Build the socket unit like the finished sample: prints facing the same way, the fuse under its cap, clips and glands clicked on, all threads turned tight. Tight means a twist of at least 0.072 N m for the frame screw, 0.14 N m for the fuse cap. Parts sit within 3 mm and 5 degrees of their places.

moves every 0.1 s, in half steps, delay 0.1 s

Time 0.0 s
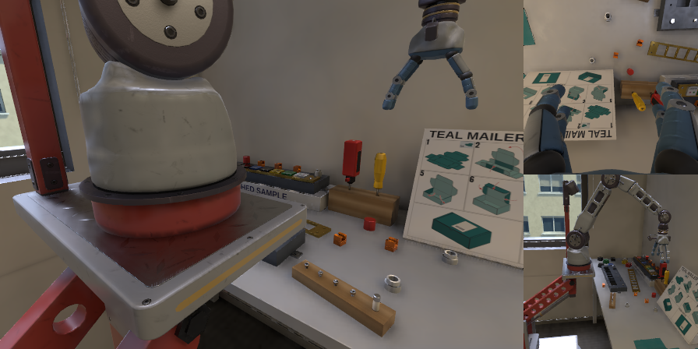C515 R587498392501600500420501561126t518426647i518574647m482574647r482426647e518385350

hold
B500500502
B500500509
B500501519
B500501528
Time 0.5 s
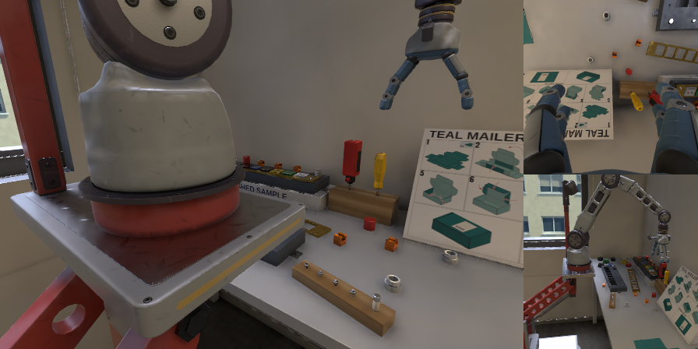C515 R584498396501600500419501558126t518426647i518574647m482574647r482426647e516385352

B500502537
B500502545
B500502553
B500502560
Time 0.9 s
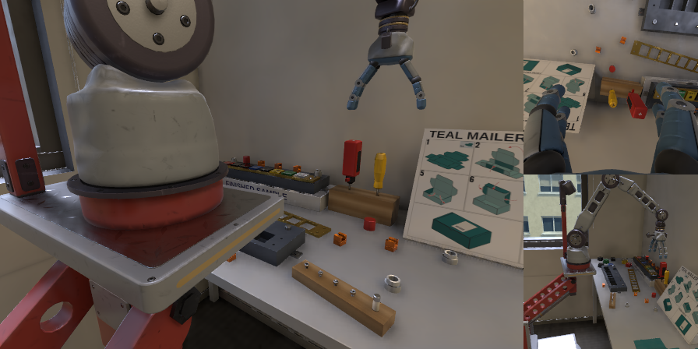C515 R567498414501600500412501548126t518426647i518574647m482574647r482426647e505385362

B501502566
B501503572
B500503576
B501504579
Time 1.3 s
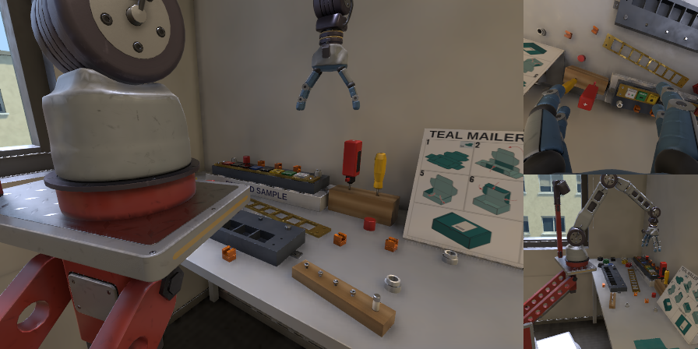C515 R534498438501600500404501528126t518426647i518574647m482574647r482426647e485385375

B502503581
B502503582
B501503583
B501503582
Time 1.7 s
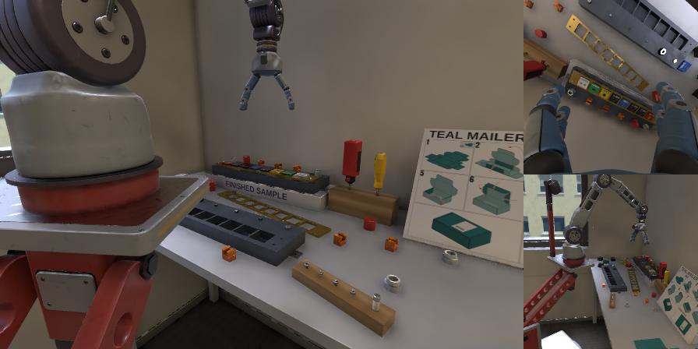C515 R492498458501600500400501504126t518426647i518574647m482574647r482426647e459385385

B502503579
B502503576
B502502572
B502501567
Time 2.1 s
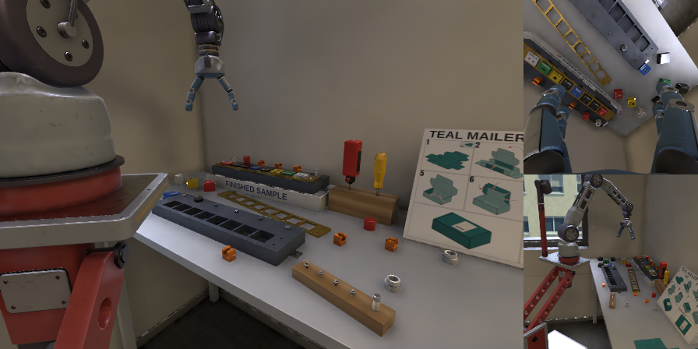C515 R448498467501600500402501481126t518426647i518574647m482574647r482426647e434385388

B502502560
B502502554
B502501546
B501501538
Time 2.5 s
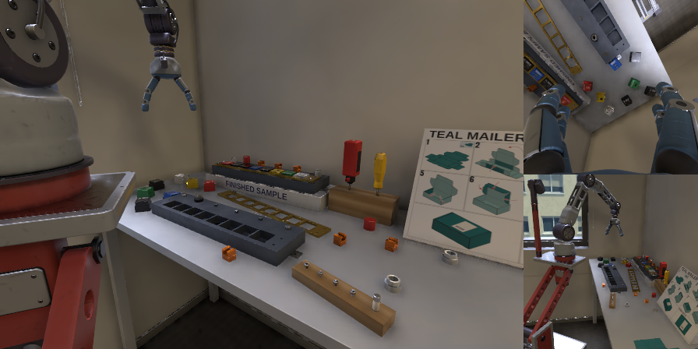C515 R417498468501600501406501465126t518426647i518574647m482574647r482426647e415385387

B501501529
B501500520
B500500511
hold
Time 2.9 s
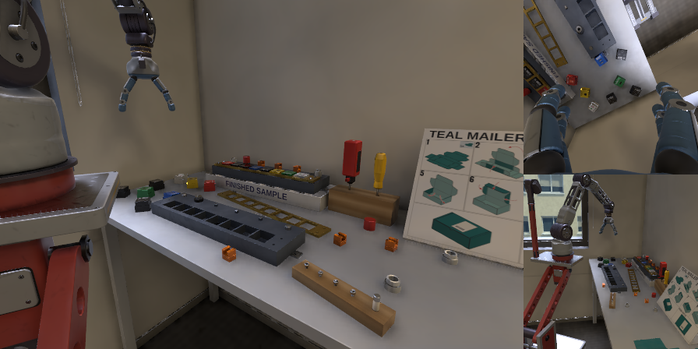C515 R404498466501600501409501459126t518426647i518574647m482574647r482426647e408385386

hold
hold
hold
R506490513500508500500t500502500i500499500m500499500r500501500
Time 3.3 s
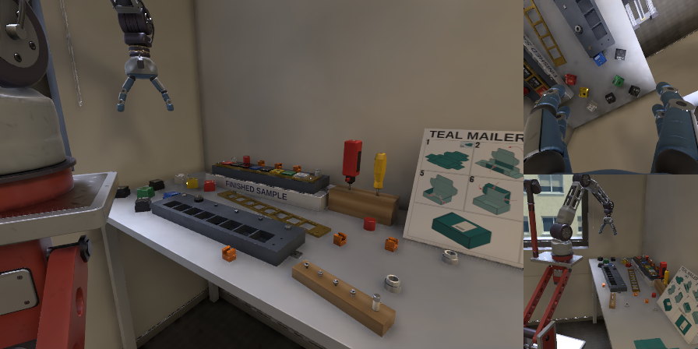C515 R404498466500600501409501459126t518426647i518574647m482574647r482426647e408385386

R512480529499518502500t500505500i500495500m500495500r500505500
R525488560499532502500t500508500i500492500m500492500r500508500
R536504586498546499500t500510500i500490500m500490500r500510500
R545528602498558499500t500510500i500490500m500490500r500510500
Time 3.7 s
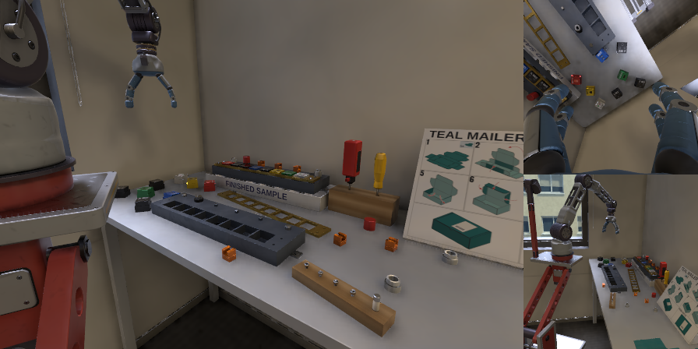C515 R409496478500600500402500481114t518435647i518565647m482565647r482435647e410391394

R545548602500566500500t500507500i500490500m500490500r500510500
R542572595500572500500t500505500i500490500m500490500r500510500
R535588585501574498500t500505500i500489500m500489500r500511500
R529600572501576498500t500506500i500489500m500489500r500511500
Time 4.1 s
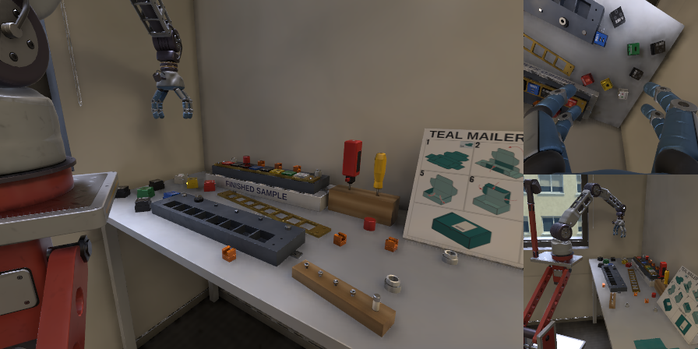C515 R418509499500600499405500532092t518444647i518552647m482552647r482448647e414408413

R525610560503576499500t500507500i500489500m500489500r500511500
R521618548503576499500t500508500i500489500m500489500r500511500
R516622537501574498500t500508500i500490500m500490500r500510500
R511622527501570498500t500508500i500495500m500495500r500505500
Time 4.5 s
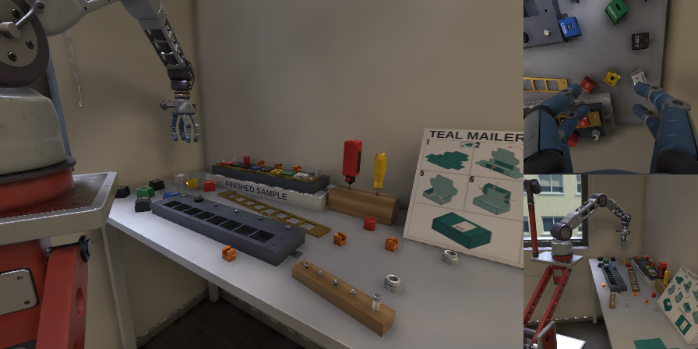C515 R422534510500600499437500578069t518454647i518539647m482539647r482461647e417428427

R508620517501564498500t500509500i500496500m500496500r500504500
R503604509503552499500t500509500
R501586506502540501500t500504500
R502558501500524500500t500502499i500496499m500496499r500504499
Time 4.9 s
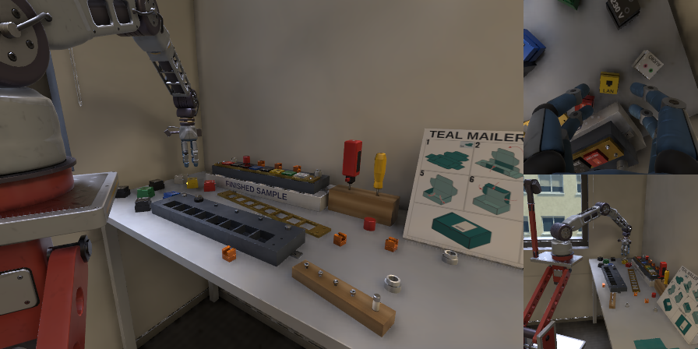C515 R423556512500600500472500596056t518464647i518536647m482536647r482464647e418443433

R500538500500512500500t500501500i500499500m500499500r500501500
R500514500
R500504500t500501500i500501500m500501500r500499500
hold
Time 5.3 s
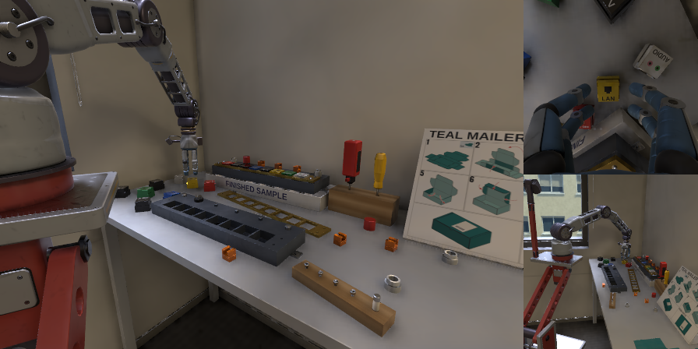C515 R424561512500600500477500597054t518465647i518534647m482534647r482466647e418446434

hold
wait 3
R502516497501500498500
R503530495501502498500
R503538495
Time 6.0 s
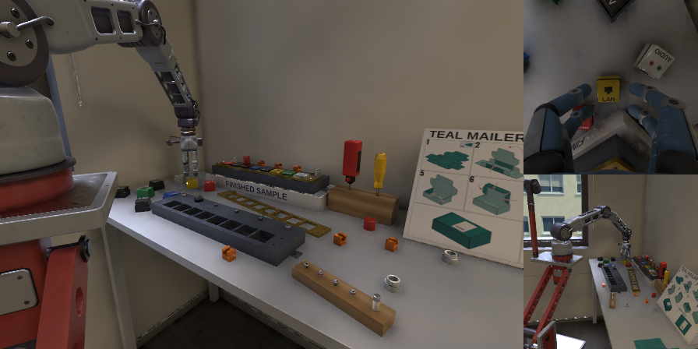C515 R424565512500600500477500597053t518465647i518535647m482535647r482465647e418448435

R502536497t500502500i500498500m500498500r500502500
R501528498t500503499i500496499m500496499r500504499
R500518500t500513497i500481495m500481495r500519495
Rt500502500i500498500m500498500r500502500
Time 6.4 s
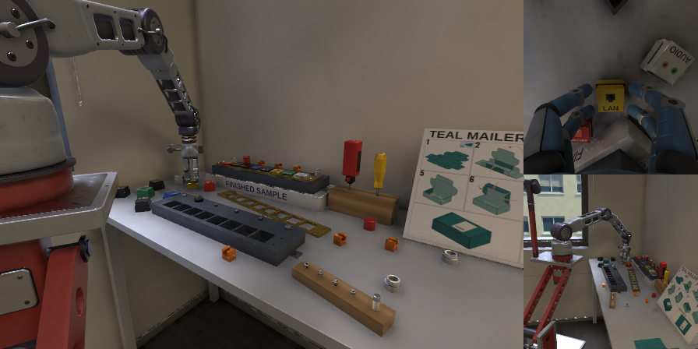C515 R424570511500600500478500597042t518470645i518528645m482528645r482472645e419452436

Rt500502501i500499501m500499501r500501501
Rt500511498i500484496m500483496r500517496
Rt500531488i500458480m500458480r500543480
Rt500543475i500444460m500444459r500556459
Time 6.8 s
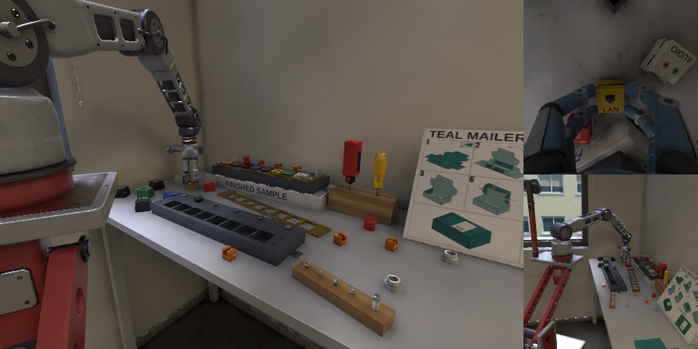C515 R424571511500600500478500597034t518474646i518524645m482525645r482475646e419452436

R500498500t500542475r500556459
R501484498500504500500t500540477i500447463m500447463r500554462
R504466491498510499500t500538479i500448465m500448465r500552465
R515454469500522500500t500537480i500449466m500448466r500551466
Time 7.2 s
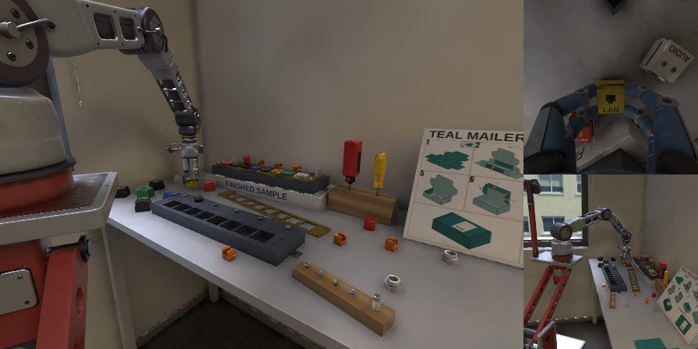C515 R425567511501600500481500598032t518476645i518524645m482525645r482476645e419449435

R529452442500536500500t500536481i500449467r500551467
R542454415500550500500i500450467m500449467r500550467
R549462398498560499500i500450468r500550468
R552470388498568499500
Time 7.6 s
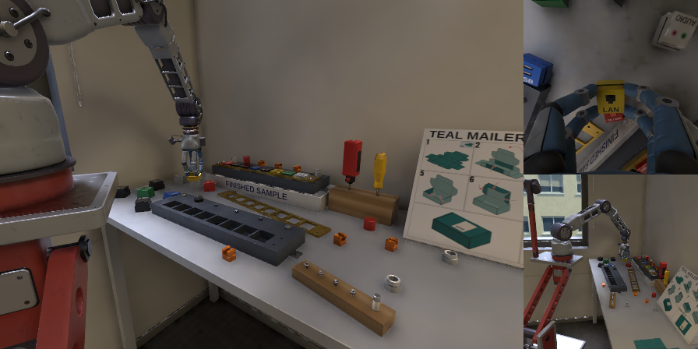C515 R433558494501600500516499599032t518475645i518524645m482525645r482476645e424430427

R553476387497572501500t500535481m500450468
R555482388497574501500
R555486388498574499500
R555490385498576499500
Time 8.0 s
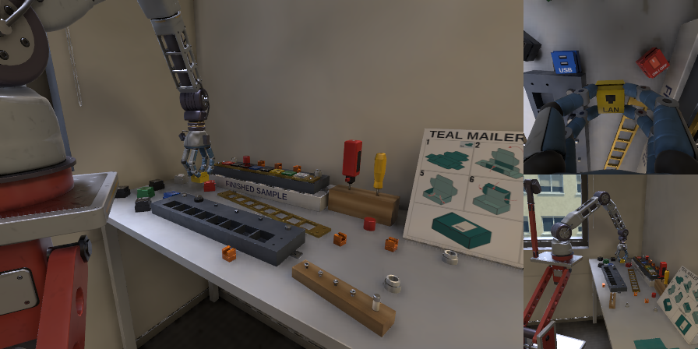C515 R445554470500600500564500576032t518475645i518524645m482525645r482476645e431415416

R555492385498578499500
R554494387498578499500
R554496387500576500500
R556498386500576500500
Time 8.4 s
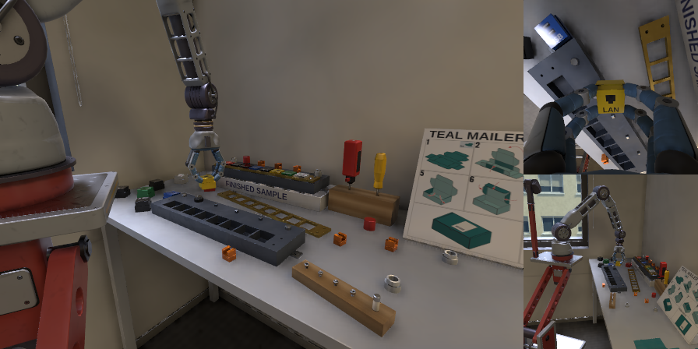C515 R457553445500600500596500529032t518475645i518524645m482525645r482476645e441406406

R556500386498574499500
R554502387498572499500
R554506387498568499500
R551510390497564501500
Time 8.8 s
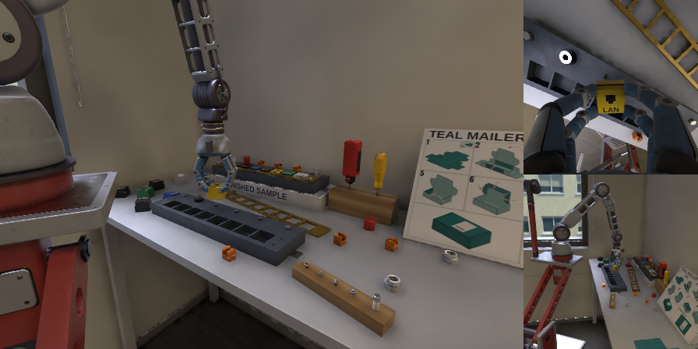C515 R469554421500600500597500476032t518475645i518524645m482525645r482476645e452402395

R549512398498558499500
R541516417498546499500
R530518436498532499500
R517520463500518500500
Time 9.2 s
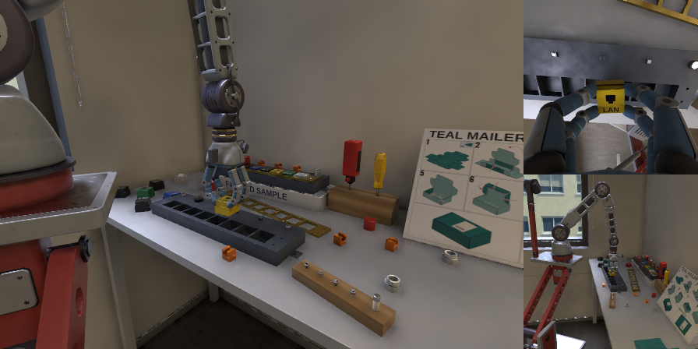C515 R478557403500600500583500444032t518475645i518524645m482525645r482476645e463402387

R507520486500508500500
R502514497
hold
hold
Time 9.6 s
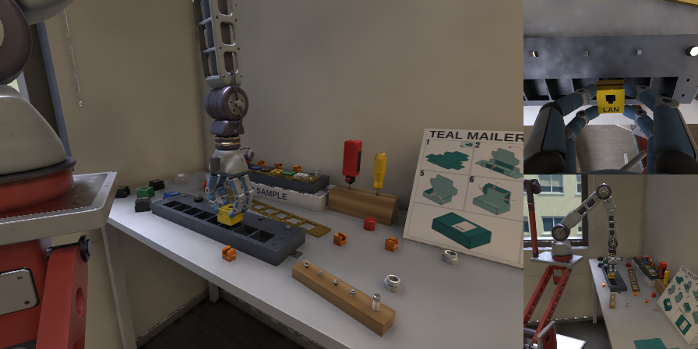C515 R479560401499600500580500440032t518475645i518524645m482525645r482476645e466405387

hold
hold
hold
R500500500500502500500
hold
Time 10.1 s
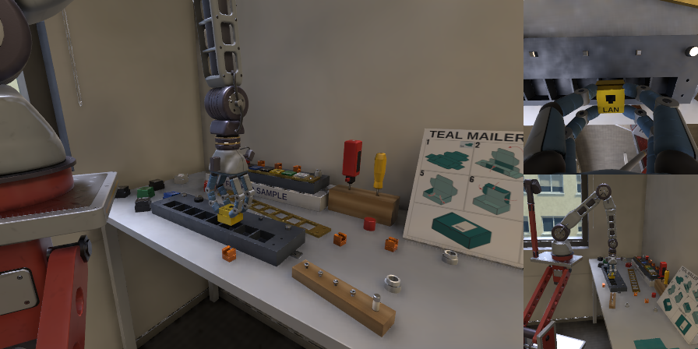C515 R479560401500600500580500440032t518475645i518524645m482525645r482476645e466405387

hold
hold
R500502500501502498500
R498504499502504497500
R498506499
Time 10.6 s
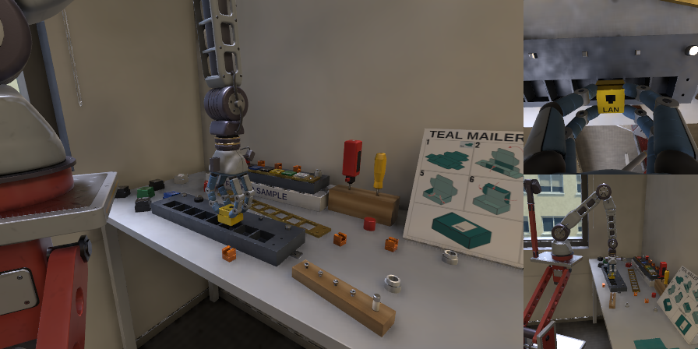C515 R479560401501600500579500439032t518475645i518524645m482525645r482476645e466405388

R498508499
R500510500
R500510500
R500510500t500535482r500549468
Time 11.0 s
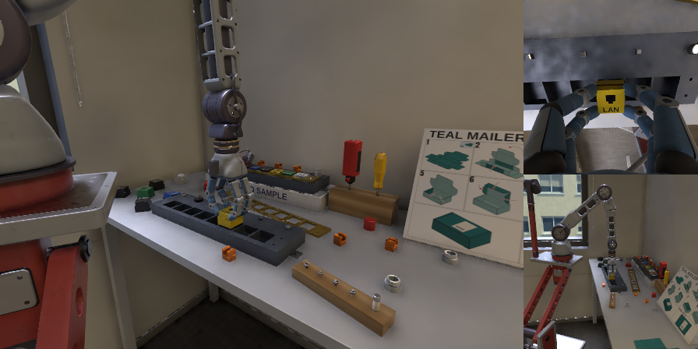C515 R479562401501600501579500438032t518475645i518524645m482525645r482476645e467406389

R500510500
R500510500
R500512500
R500510500
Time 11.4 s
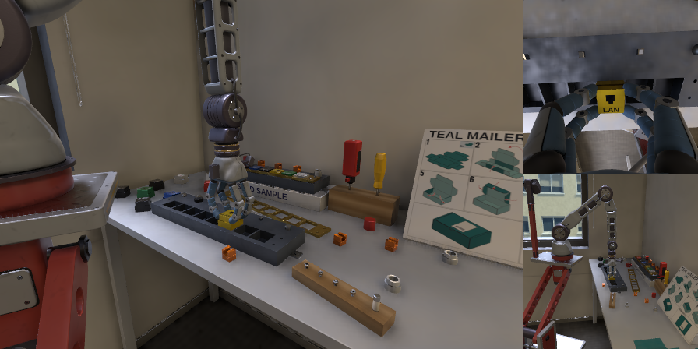C515 R479564401501600501579500439032t518475645i518524645m482525645r482476645e468408390

R500510500
R500510500
R500510500
R500510500
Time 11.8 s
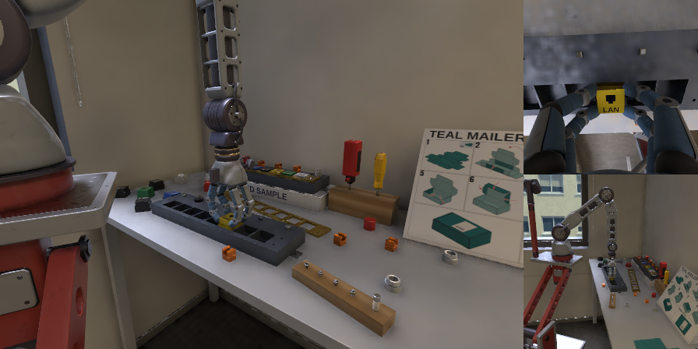C515 R479566401501600501579500439032t518475645i518524645m482525645r482476645e469410391

R500508500
R500506500
hold
hold
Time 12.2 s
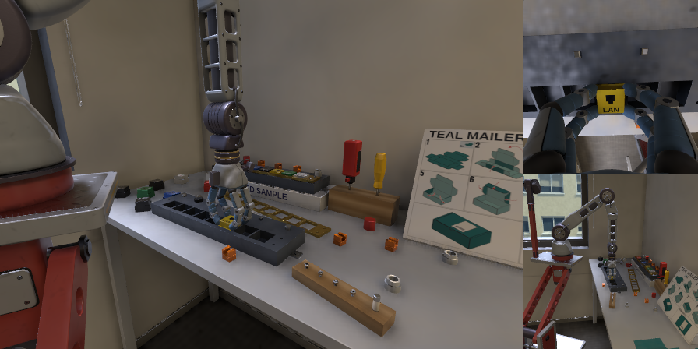C515 R479568401501600501579500439033t518475645i518524645m482525645r482476645e470412392

hold
Rt500519493i500471488m500471488r500529488
Rt500499500i500499500m500499500r500501500
Ri500500501m500500501r500500501
Rm500500501r500501500
Rt500501500i500500499m500500499r500501500
Rt500500499i500500499m500500499r500500499
R500494500t500498499i500502499m500502499r500498499
R499478502t500493500i500507500m500507500r500492500
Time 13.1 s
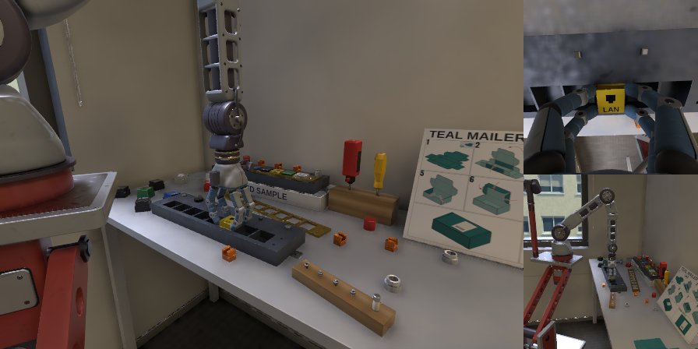C515 R479567401501600501579500438039t518472645i518527645m482528646r482473645e470411391

R487468508500496500500t500492502i500508501r500492501
R468466519500488500500t500495502i500506501m500505501
R444470535500482500500
R420474552500474500500
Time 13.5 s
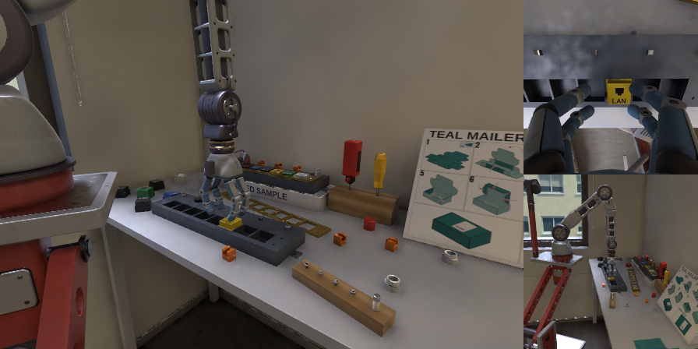C515 R472560405501600501583500445054t518465647i518535646m482535646r482465646e461405392

R400480563499468502500
R394486566499466502500
R394490566500464500500
R395494567500462500500
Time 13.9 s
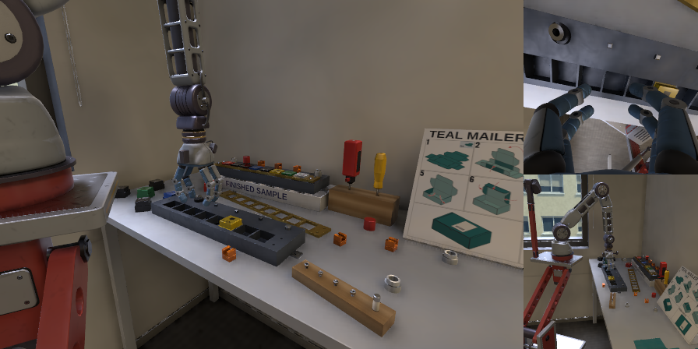C515 R450557418501600500594499467054t518465647i518535646m482535646r482465646e442402401

R394496569502462501500
R394500569502462501500
R394502566499462502500
R393506568499464502500
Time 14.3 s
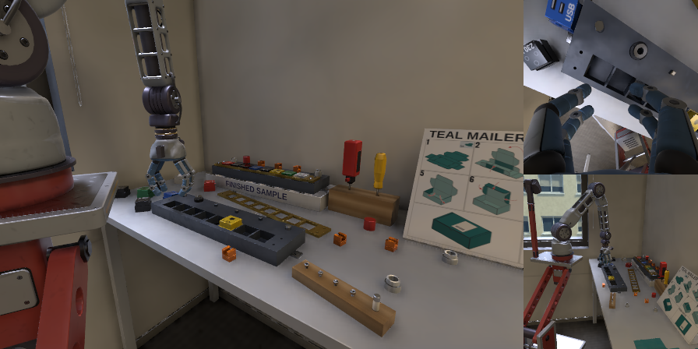C515 R427557433501600500600499495054t518465647i518535646m482535646r482465646e423403408

R395510565502466501500
R400514563502468501500
R415516556501472503500
R432522544501480503500
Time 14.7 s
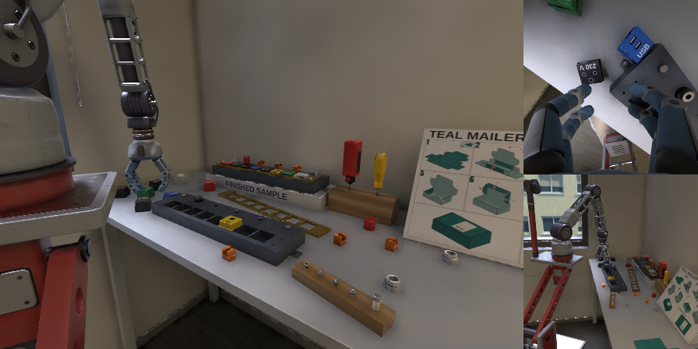C515 R406559446500600500598499519054t518465647i518535646m482535646r482465646e407408413

R455522528502488501500
R478522514500494500500
R495516504
R500510500
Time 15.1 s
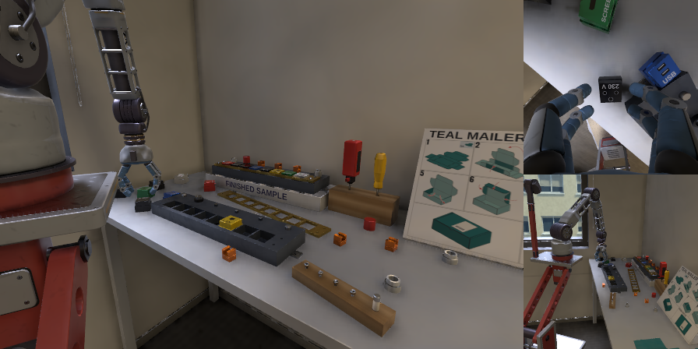C515 R400564450500600500597500525054t518465647i518535646m482535646r482465646e403413417

hold
hold
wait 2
R500500500500498500500
hold
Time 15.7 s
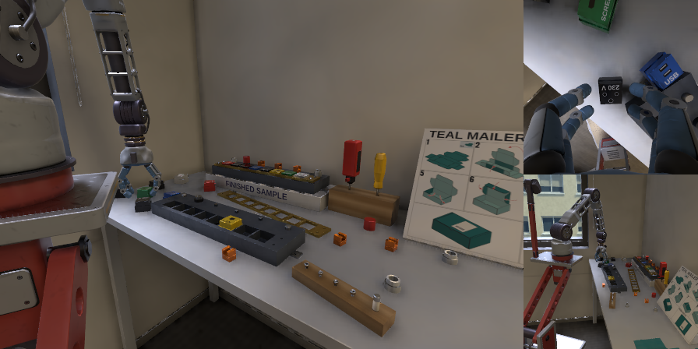C515 R400564450500600501597500525054t518465647i518535646m482535646r482465646e403413417

hold
R501510498
R502522497
R501528498502498501500
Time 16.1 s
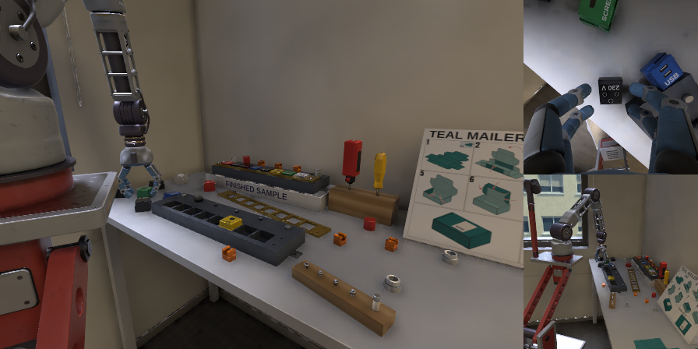C515 R400566450500600500597500525054t518465647i518535646m482535646r482465646e403415418

R500526500t500502500i500499500m500498500r500502500
R501520498500500500500t500504500i500496500m500496500r500504500
R500514500t500514497i500480496m500480496r500520496
Rt500502500i500498500m500498500r500502500
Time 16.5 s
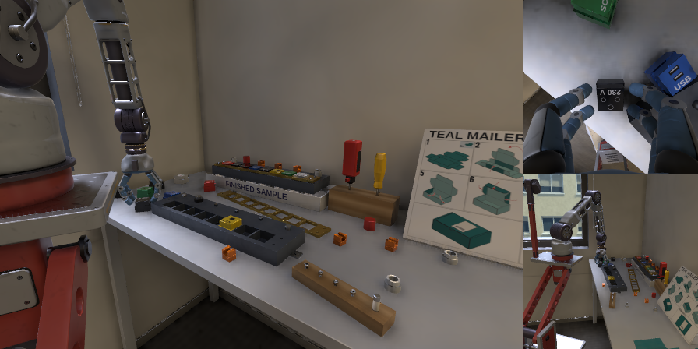C515 R400571449500600501597500526048t518468647i518532646m482532646r482468646e403418421

Rt500502501i500500501m500500501r500500501
Rt500512497i500483496m500482495r500518495
Rt500532486i500457479m500457479r500543479
Rt500543473i500443458m500443458r500557458
